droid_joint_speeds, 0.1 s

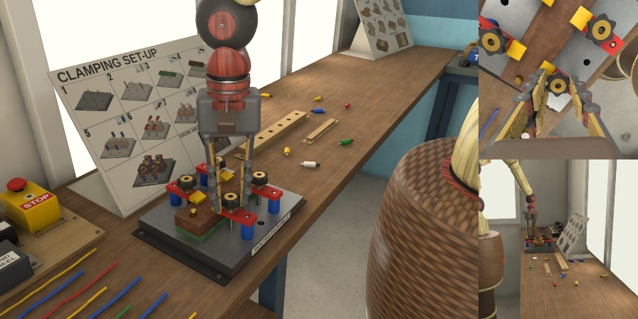R joints -35 0 39 110 0 30 81, 374 245 98, 0 0 -100, -72 -70 0, 31. Torso joints 263. Base. Camera 7 630 460, 59 -65 -49, -75 -67 -1

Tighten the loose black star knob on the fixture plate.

[0.00, 0.00, 0.00, 0.01, 0.00, -0.01, 2.16, 0.84, 0.000, 0.000, 0.000, 0.00]
